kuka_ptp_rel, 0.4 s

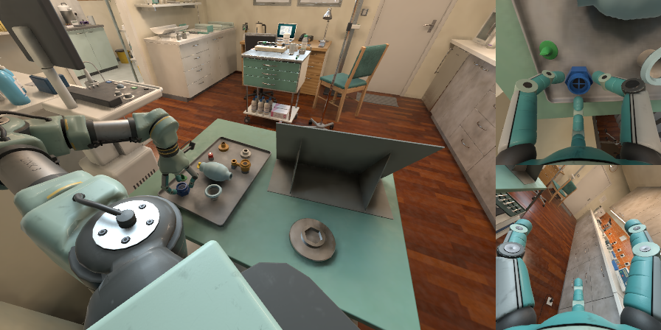R joints -3 127 -81 117 37 103 47, 295 -499 235, 90 43 -7, 42 -83 37, 142, tips 0 -82 147, 71 41 147, -71 41 147. L joints 81 116 -95 121 -121 92 -62, 184 563 43, 0 1 -100, 76 -65 0, 49, tips 0 33 147, 28 -16 147, -28 -16 147. Torso joints 303. Base. Head 50 42. Camera 76 65 544, 48 57 -67, 77 -64 0

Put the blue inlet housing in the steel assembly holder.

R: PTP_REL {A1 -0.02, A2 0.03, A3 0.03, A4 0.05, A5 0.04, A6 -0.04, A7 -0.02}
L: PTP_REL {A1 -0.18, A2 -0.18, A3 -0.09, A4 -0.31, A5 0.24, A6 -0.15, A7 -0.17}
L: GRIP(40.5)
L: SET_thumb({thumb_x 0.0, thumb_y -4.4, thumb_z 0.0})
L: SET_index({index_x -4.7, index_y 3.3, index_z -0.1})
L: SET_middle({middle_x 3.9, middle_y 2.8, middle_z -0.3})
